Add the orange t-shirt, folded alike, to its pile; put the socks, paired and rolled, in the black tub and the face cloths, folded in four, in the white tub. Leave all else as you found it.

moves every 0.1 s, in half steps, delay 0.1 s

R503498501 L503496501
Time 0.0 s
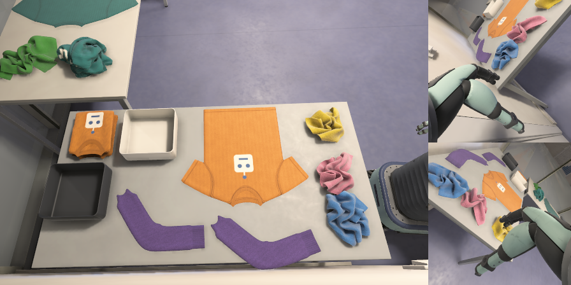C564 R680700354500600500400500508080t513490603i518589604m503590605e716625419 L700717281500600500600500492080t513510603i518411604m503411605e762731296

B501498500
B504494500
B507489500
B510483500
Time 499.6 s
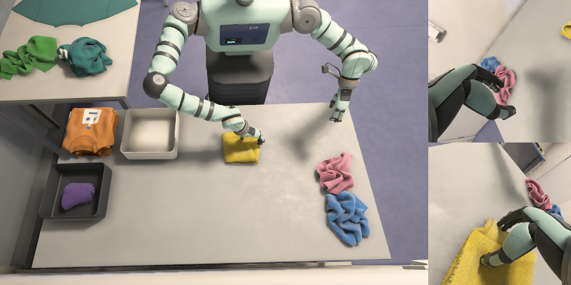C564 R534755376494600501599506485060t512503605i518576605m503576605e448680394 L605711382500600509507491599039t513486604i518435605m503435605e648710442

R503498501t500507500i500496500
R503498501501500502500t501515500i500491500m500495500
R504498502499500503500t501521498i499487499m500493499
R505498501499500503500t501520497i499487499m500492499
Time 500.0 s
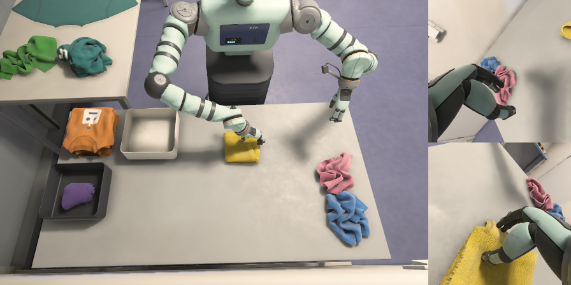C564 R534755376492600501599508485043t513514605i518568605m503571605e450680394 L605711382500600509507491599039t513486604i518435605m503435605e648710442

R505498501t501517496i500487498m500490499
R504498502501500502500t501510498m500491500
R503498501t500504500
R504498500499500503500t500500501i500497500
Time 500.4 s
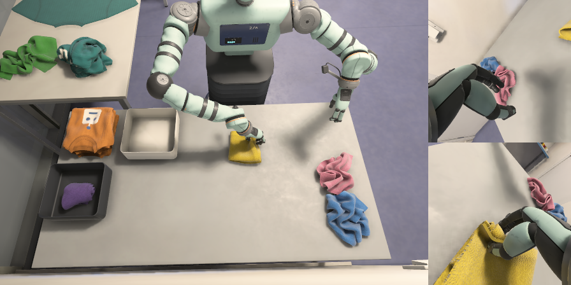C564 R536755376491600502598509485022t514525602i518559604m503562604e451680394 L605711382500600509507491599039t513486604i518435605m503435605e648710442

R505498501499500503500m500497500
R505498501499500503500t499500500i500499500
R503498501501500502500t500502500i500497500m500497500
R503498501501500502500t500507498i500494499m500496499
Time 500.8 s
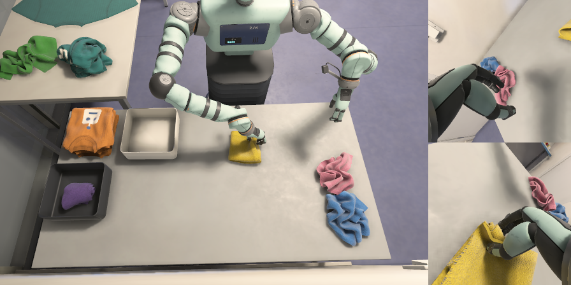C564 R537755376488599502598512485023t513522604i518558605m503559605e454679393 L605711382500600509507491599039t513486604i518435605m503435605e648710442

R505498501499500503500t500512497i500492498m500495499
R505498501499500503500t501516496i500490498m500494499
R504498502t501515496i499491498
Rt501515496i499490498m500495499
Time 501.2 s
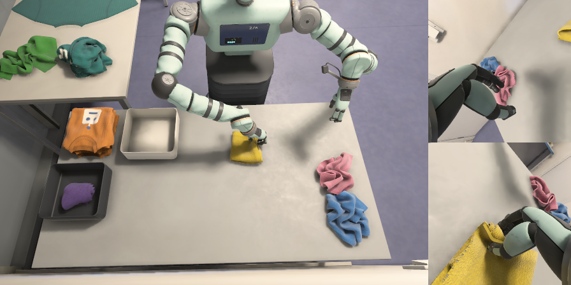C564 R538755375487599502598514485017t513526603i518555604m503556605e456679393 L605711382500600509507491599039t513486604i518435605m503435605e648710442

R499498503500500500500m500495499
R498498501t501511497i500492498
Rt501508498i500494499m501496499
Rt501505499i500496499m501497499
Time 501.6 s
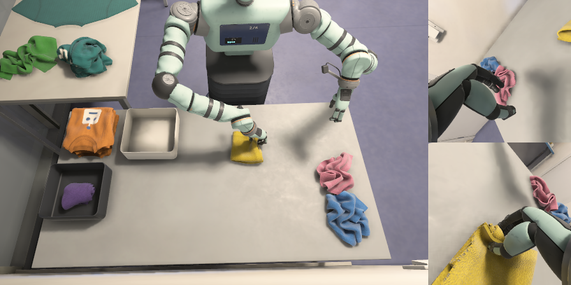C564 R538755375486599502598514485018t512525604i518555605m504555605e456679393 L605711382500600509507491599039t513486604i518435605m503435605e648710442

hold
Rt501506499i500495499
R497498502t501505499i500496499m500498499
R493498504499500498500t500502500i500498500m500499500e496496500
R489498504500500496500t500494500i500505500m500506500
R488498502i500505500
R490498503500500496500t500493500i500506500m499506500
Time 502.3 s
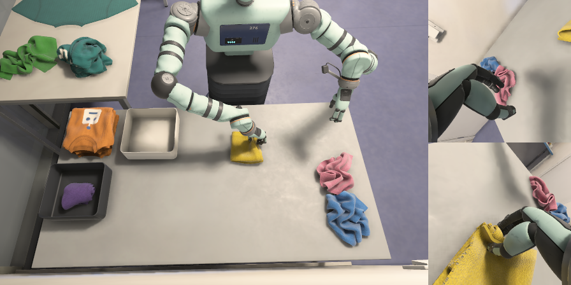C564 R537755376488599502598512485024t512522604i518558605m504558605e454678393 L605711382500600509507491599039t513486604i518435605m503435605e648710442

R490498503t500492500i500507500m499507500
R489498504498500497500t501491500i500505500m500505500
R489498504t501491500i500504500m500505500
R490498503500500496500t501491500i500503500
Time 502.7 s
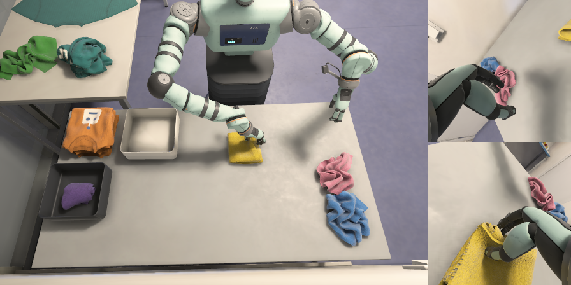C564 R535755376491600501598509484039t512514604i518565605m503565605e451679393 L605711382500600509507491599039t513486604i518435605m503435605e648710442

R490498503t501492500i500503500m500504500
R490498503500500496500t500491500i500505500m500505500
R490498503t500486499i500510500m500509500
R491498505t500487499i500509500m500509500
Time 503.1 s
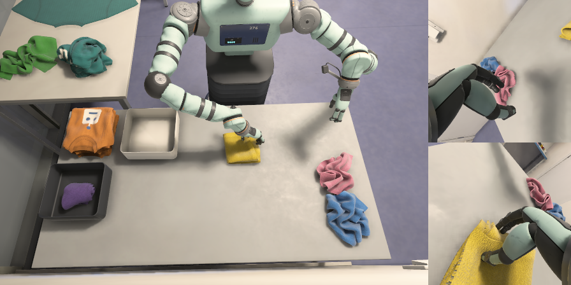C564 R534755376493600501599507485053t513504604i518569605m503570605e448679394 L605711382500600509507491599039t513486604i518435605m503435605e648710442

Rt500489499
Rt500494499m500503500
Rt500498500
R498496501499500498500t500503501i500499500m500499500
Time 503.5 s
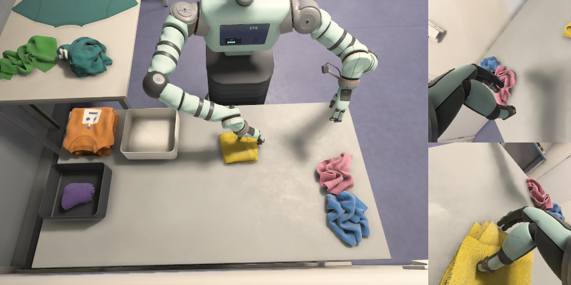C564 R533755376494600501599507485072t513493603i518577605m503578605e448679394 L605711382500600509507491599039t513486604i518435605m503435605e648710442

R498494501t500514502i500494500m500496500
R498482504499502498500t500522502i499489500m500494500
R498468504500504496500t500524501i499488500m500493500
R499464505499502494500t501517499i500490499m500494499
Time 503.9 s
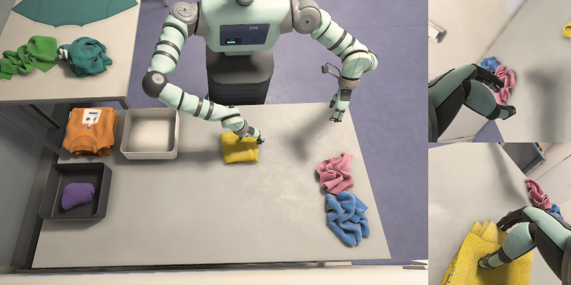C564 R533754376494600501599506484058t513503605i518572605m503575605e447679395 L605711382500600509507491599039t513486604i518435605m503435605e648710442

R499464505499502494500t500492499i500509500m500504500
R498468508499502494500
R498474508500506496500t499494499i500503500m500498500
R496482509498516497500t500496499i500501499m500499500
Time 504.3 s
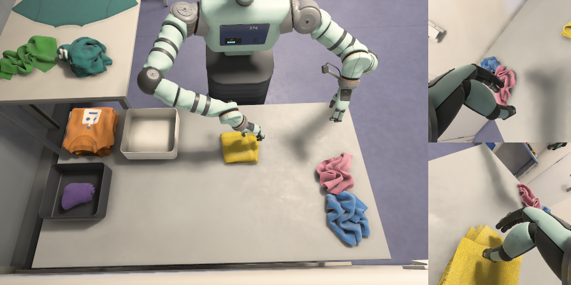C564 R533747377499600500598501482052t513509605i517572606m503574605e444675395 L605711382500600509507491599039t513486604i518435605m503435605e648710442

R497486511495524496500i500499500m500499500
R497486511495530496500t500498500
R497486511497532495500t500501500i500499500m500499500
R496486514497530495500i500499500m500499500
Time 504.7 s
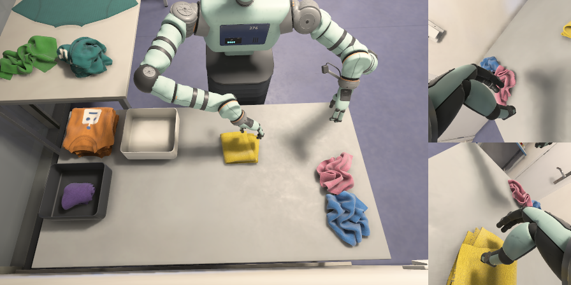C564 R533743379502600497593497463055t513505604i517573605m503573605e441675397 L605711382500600509507491599039t513486604i518435605m503435605e648710442

R497488515495530496500t500503500i500498500m500497500
R497488515495532496500t500504500m500499500
R496490516495532496500t500509500i500495500m500497500
R497490518497530495500t500502500i500499500m500499500
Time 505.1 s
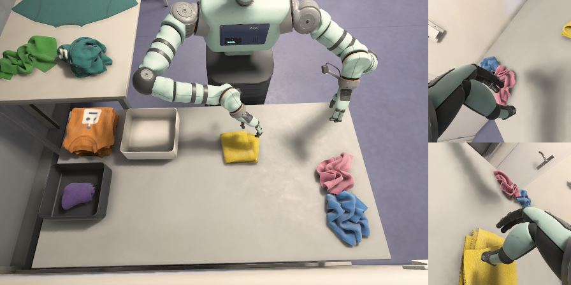C564 R532741381504600493581493442050t513509604i517571605m503571605e440679397 L605711382500600509507491599039t513486604i518435605m503435605e648710442

R497490518497530495500t500506500i500496500m500497500
R495490519495532496500t500499500i500498500e514510497
R494492522495532496500t500503500i500497500m500499500e518508495
R495492524495530496500t500509499i500494499m500497499
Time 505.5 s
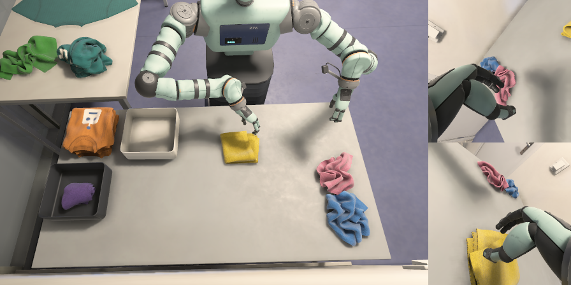C564 R532740385505599490567489427042t513513604i517568605m503569605e441681397 L604711382500600509507491599039t513486604i518435605m503435605e648710442

R495494524496530498500t500501500i500497500m500496500
R495494524496530498500t500503500i500497500m500498500
R493494525495532496500t500498501m500499501
R493494527495532496500t500501500
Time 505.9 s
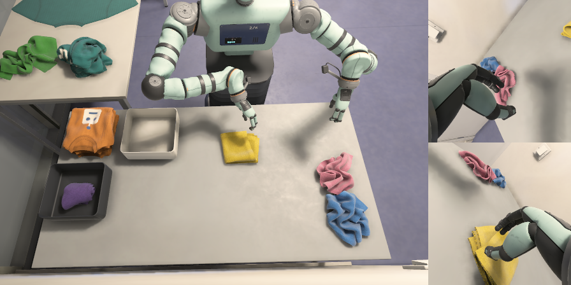C564 R531739389505599485549485414035t513517604i517564605m503565605e446684395 L605711382500600509507491599039t513486604i518435605m503435605e648710442

R493496527495530496500t500507499i500495499m500497499
R493496527495530496500t500501500i500498500m500495500
R494496526496530498500t500505500i500497500m500498500e544506493
R497496518499518498500t500497501i500501501m500499501
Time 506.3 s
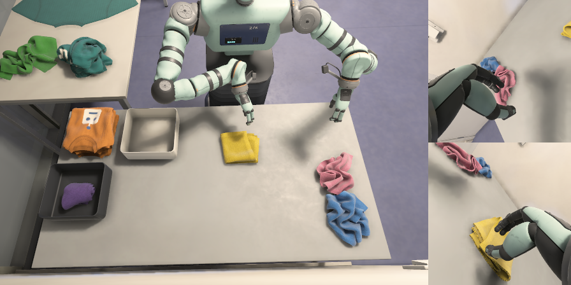C564 R529738395505598481524480405029t513520604i517560605m503563605e457688393 L605711382500600509507491599039t513486604i518435605m503435605e648710442

R500496507499506498500m500499500
hold
hold
R495510496495498499500m500499500
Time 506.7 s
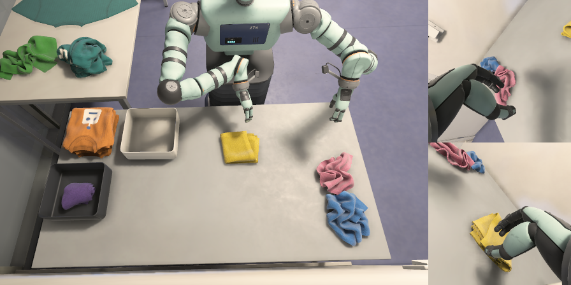C564 R529738396504598480519479404031t513518605i517561606m503562605e458688393 L605711382500600509507491599039t513486604i518435605m503435605e648710442

R492520491487496498500t500501500i500499500
R489524488486496496500
R489524488486496496500m500499500
R490524487486496496500e478528510
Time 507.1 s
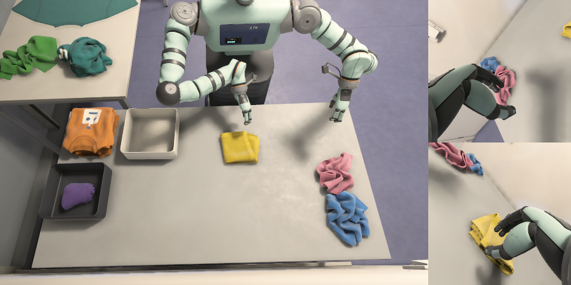C564 R528742394506596473520472406030t513518605i517561606m503561605e456692394 L605711382500600509507491599039t513486604i518435605m503435605e648710442

R490524487486494496500e476536514
R490524487486494496500
R491524489487496498500
R494520494492498498500
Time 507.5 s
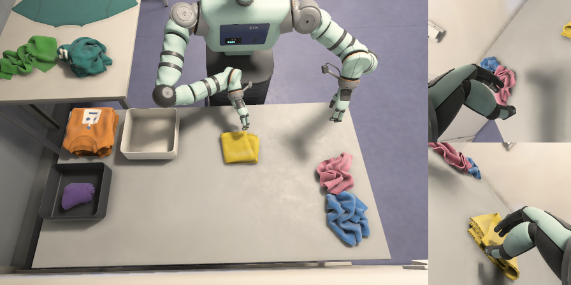C564 R526748390510592463523461411029t513519605i517560606m503560605e451699397 L605711382500600509507491599039t513486604i518435605m503435605e648710442

R496516498e492516507
R497514499e492518509
R499514498e493518508
R499514498
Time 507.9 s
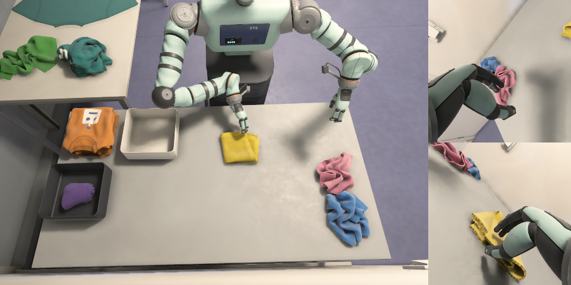C564 R526753389511591460524459412029t513519605i517560606m503560605e449703399 L605711382500600509507491599039t513486604i518435605m503435605e648710442

R497512499t500502500i500497500m500498500
R499506498t500506499i500495499
R501502497497500499500t500503500i500496500m500498500
R499498498495500499500t500503500
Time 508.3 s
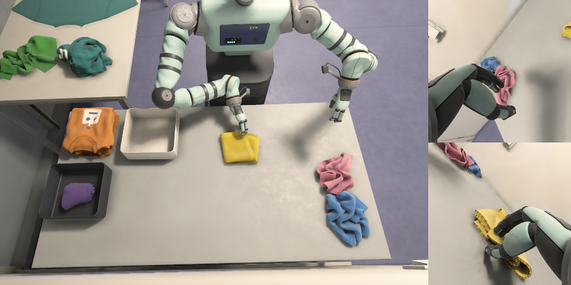C564 R526755388511591460524459412024t513521605i517557605m504558605e449704399 L605711382500600509507491599039t513486604i518435605m503435605e648710442

R499498498495500499500t500506498i500495499m500498499
R499498498495500499500t500503500i500497500m500496500
R501498497495500499500t500503499i500497499m500499500
R501498497t500499501i501499501m500499501
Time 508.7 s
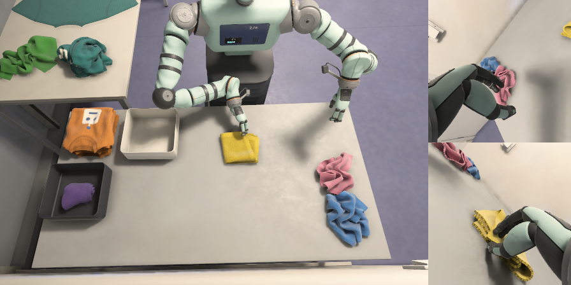C564 R526756387512589457523455414016t513526604i517553605m504556605e450705399 L605711382500600509507491599039t513486604i518435605m503435605e648710442

R499498498497500499500t500503500i501496500m500496500
R499498498497500499500
R499498498t500504500i500495500m500495500
R499496498t500503500m500495500
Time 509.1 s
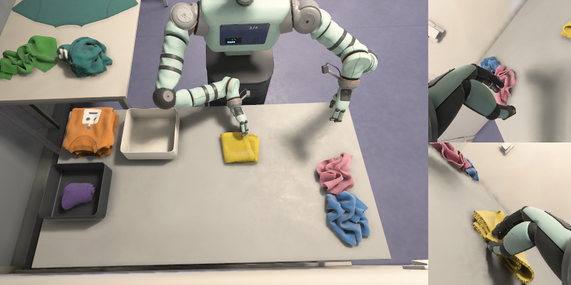C564 R527756386512588455523453415011t513528604i518550605m504552605e450705399 L605711382500600509507491599039t513486604i518435605m503435605e648710442

Rt499503500i500495500m500495500
R498496501t499504500i500494500m500494500
R500496500t500504500i500494499m500494499
R500496500t500504500i500493498m500494499
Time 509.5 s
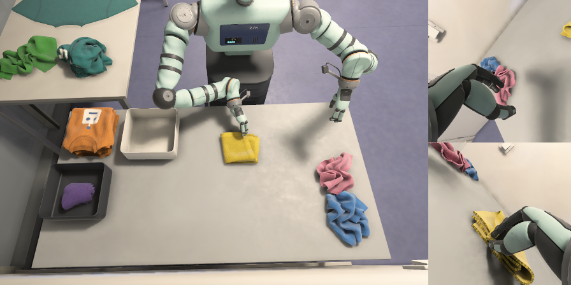C564 R527755386512588455523453415003t513530604i518545606m504547606e450705399 L605711382500600509507491599039t513486604i518435605m503435605e648710442

R498496501t500505500i500494498m500494499
Rt500505500m500495500
Rt500506500m500494500
Rt500508499m500494499
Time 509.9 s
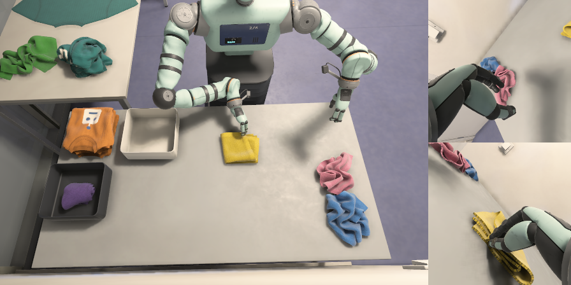C564 R527755386512588455523453415000t512532605i518540605m503544606e450705399 L605711382500600509507491599039t513486604i518435605m503435605e648710442

Rt501509498i499501500m500497498
Rt501513496i499496499m501495497
Rt502518493i498492497m501493496
R497492502499500498500t502515494i499493497m501493496
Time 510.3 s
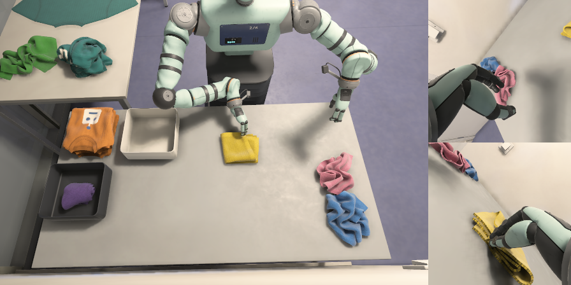C564 R527755386512588455523453415000t512534606i518541605m503543607e450705399 L605711382500600509507491599039t513486604i518435605m503435605e648710442

R498484504497500499500t501508497i499498499m500496497e501492497
R499480505497500499500t501498499i500506501m500503498e501492497
R500478507497500499500t501495500i500509502m500504499e499496498
R498480508496500498500t502497499e498500501
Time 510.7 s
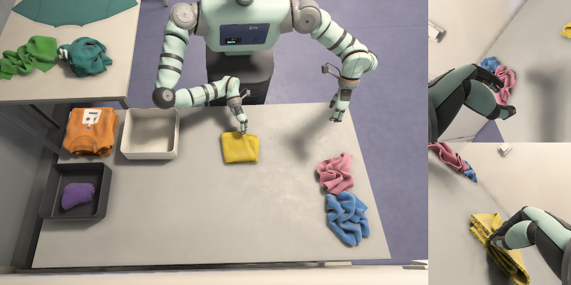C564 R527752386513588454523452415000t511534605i518541605m503544605e449704399 L605711382500600509507491599039t513486604i518435605m503435605e648710442

R496484509t502495500i500507501m501505500e498502501
R496488509496500500500t501497500i500508501m500504500e499504503
R497490511495500499500t500496500i500508499m500504500e500508504
R496492514495500499500i500507499m500503500e499512505
